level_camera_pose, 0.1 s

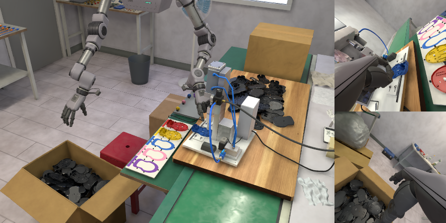R -462 912 1352, -9 99 5, -52 0 -86, 96, tips 15 -12 123, 26 105 124, 5 106 125, -16 106 122, -40 102 103. L 208 864 1330, 23 93 -27, -5 29 96, 0, tips 33 -78 95, 26 -110 121, 5 -40 64, -11 -37 59, -27 -36 55. Base. Camera 963, 1 53 85, 100 -2 0
R384728588491599505448500414096t500500500i500500500m500500500r500500500l500500500 L552716583523593473495529596000t500500500i500500500m500500500r500500500l500500500 B500500500

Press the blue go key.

L558718586521592468480536591000r500500501
